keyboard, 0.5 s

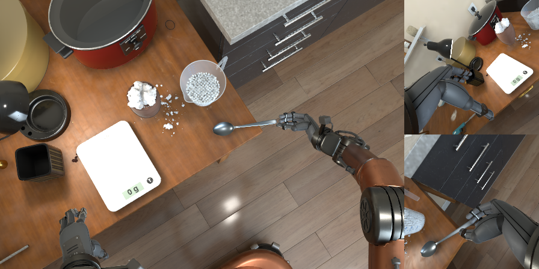R 234 997 229, -92 36 16, 37 65 67, 24, tips 13 21 104, 18 58 105, 3 58 105, -11 58 102. L -212 739 -60, 0 100 0, 53 0 -85, 81, tips 13 10 103, 18 -89 104, 3 -89 105, -11 -90 102. Camera 1045, 1 98 19, 100 -1 0

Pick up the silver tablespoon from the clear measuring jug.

R> a6 f24 w5 k14 e26 j21 x1
